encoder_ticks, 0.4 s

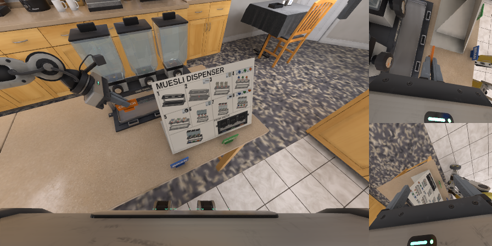R joints 131 55 -111 68 -74 111 89, 460 -420 1201, 0 0 -100, -98 -21 0, 110. L joints 102 70 -114 112 -72 46 -34, 443 222 960, 24 -52 -82, -90 -43 0, 4. Torso joints 429. Base. Head 0 54. Camera 113 0 1292, 58 0 -81, 0 -100 0
3542,2671,786,2817,1209,3314,3062,110,3210,2849,746,3318,1232,2567,1661,4,429,0,0,2048,2048,2667

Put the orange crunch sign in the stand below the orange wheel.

3542,2671,786,2817,1209,3314,3062,110,3236,2695,801,3248,1247,2593,1771,0,429,0,0,2048,2048,2667
